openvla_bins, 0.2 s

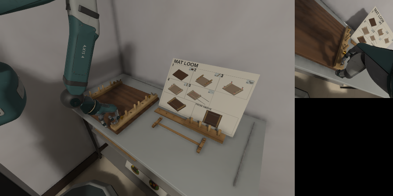R -176 120 655, 4 82 57, 78 -38 49, 26, tips 15 18 124, 16 74 126, 7 44 74. Base. Camera 526, -4 -82 -57

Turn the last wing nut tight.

131 132 123 128 132 131 75 128 128 128 128 129 128 128 128 128 128 128 128
